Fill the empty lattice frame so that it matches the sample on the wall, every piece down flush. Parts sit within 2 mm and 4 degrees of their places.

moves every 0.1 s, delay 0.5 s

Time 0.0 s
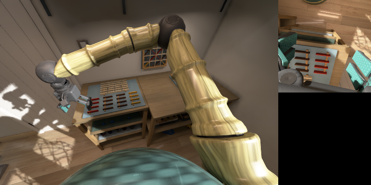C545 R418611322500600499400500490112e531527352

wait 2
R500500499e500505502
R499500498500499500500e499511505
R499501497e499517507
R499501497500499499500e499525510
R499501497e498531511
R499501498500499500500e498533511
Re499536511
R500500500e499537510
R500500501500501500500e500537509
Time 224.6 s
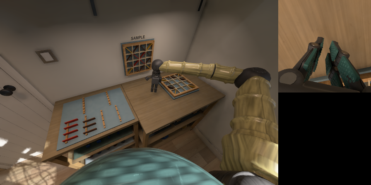C545 R532644394499600499515502599017e637573336

R450500474499493500500
R451500475499494500500
R451500475500494501500e461500517
R451500475500493501500e460502516
R451500475500493500500e455502516
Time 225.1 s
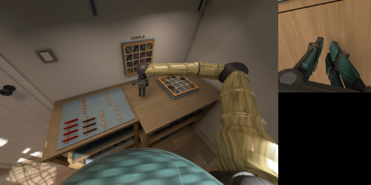C545 R505644381500600499503501600017e621572347

R451499475500493500500e455501514
R451500475500494501500e453502512
R451500475500494501500e452501510
R451499475500493500500e449498508
R451500475500493500500e449500506
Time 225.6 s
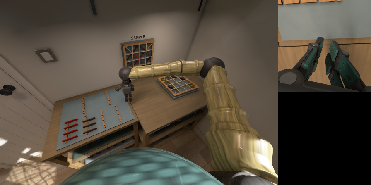C545 R478644367500600499490501599017e599571357

R451499475501493501500e450502504
R452500474500494501500e451503502
R452501474500494501500e450503500
R451502475500493500500e447502497
R451504475500493500500e448504495
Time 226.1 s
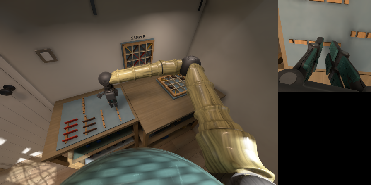C545 R451643354500600499478502597017e572570364

R454508476500494501500e450507493
R459512479501495501500e458510493
R470516484501496501500e469513494
R485518492e483510498
R497514498500499501500
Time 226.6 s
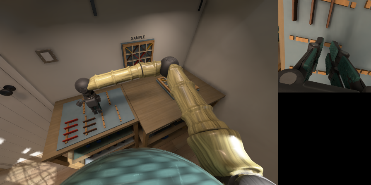C545 R424644340501600499465502594017e543571365

hold
R500501501
hold
hold
hold
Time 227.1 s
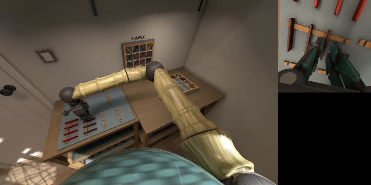C545 R408653332501600499459501591017e523577361

hold
R502500500
hold
hold
hold
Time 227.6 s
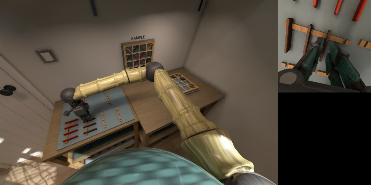C545 R408653332500600499459501591017e523578361

hold
R499504500
R499509501
R499512501
R500510500
R500506500
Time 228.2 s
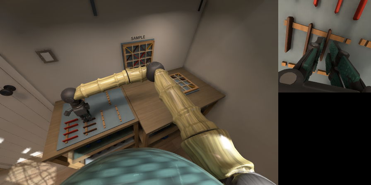C545 R409653333500600499459500591017e524578362

R500503500
hold
hold
R500500500500500500483
hold
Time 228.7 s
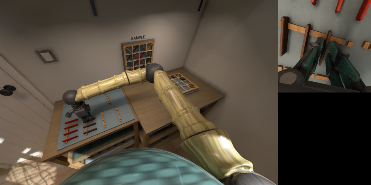C545 R408658333500600499459501591017e523580361

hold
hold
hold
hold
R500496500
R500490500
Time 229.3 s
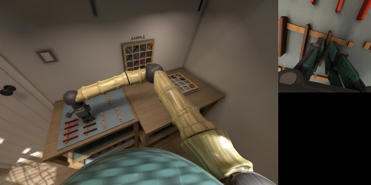C545 R408659333500600499459501591006e523580361

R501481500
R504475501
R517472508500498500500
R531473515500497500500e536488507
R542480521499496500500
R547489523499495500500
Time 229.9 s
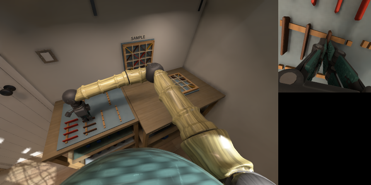C545 R408656333500600499459501591006e523579361

R548494524500495499500
R549497524500495499500
R549499524500495499500e551500500
R549500524500496500500e552503498
R549500524500496500500e552503496
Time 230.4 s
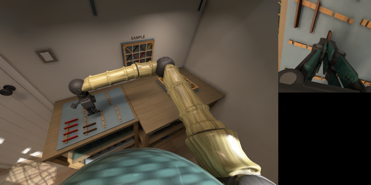C545 R423642340499600499454500589006e537572364

R548500524500495499500
R548501523500495499500
R548500524500495499500
R549499524501495500500e548502487
R549500524501495500500e548503485
